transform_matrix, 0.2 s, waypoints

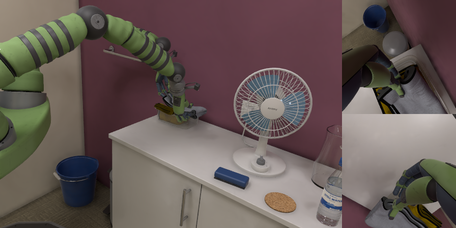R 747 242 929, 51 73 -46, -32 -33 -89, 32, tips 15 17 147, 23 64 144, 6 64 144. L 691 433 931, 50 -39 -78, 56 -54 63, 9, tips 10 -35 145, 16 -55 147, 6 -62 143. Camera 490 -1028 1429, 13 92 -38, 99 -11 7
right matrix: 0.801 -0.317 0.509 0.747 -0.596 -0.333 0.731 0.242 -0.062 -0.888 -0.455 0.929; gripper: 0.032; thumb: 0.015 0.017 0.147; index: 0.023 0.064 0.144; middle: 0.006 0.064 0.144
left matrix: 0.663 0.561 0.496 0.691 0.747 -0.541 -0.386 0.433 0.052 0.626 -0.778 0.931; gripper: 0.009; thumb: 0.010 -0.035 0.145; index: 0.016 -0.055 0.147; middle: 0.006 -0.062 0.143

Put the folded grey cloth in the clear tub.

right matrix: 0.798 -0.321 0.510 0.743 -0.599 -0.325 0.732 0.217 -0.069 -0.889 -0.452 0.943; thumb: 0.015 0.018 0.147; middle: 0.006 0.064 0.143
left matrix: 0.660 0.565 0.496 0.678 0.750 -0.538 -0.385 0.446 0.050 0.626 -0.779 0.921; gripper: 0.000; thumb: 0.017 -0.063 0.141; index: 0.018 -0.029 0.135; middle: 0.006 -0.058 0.140
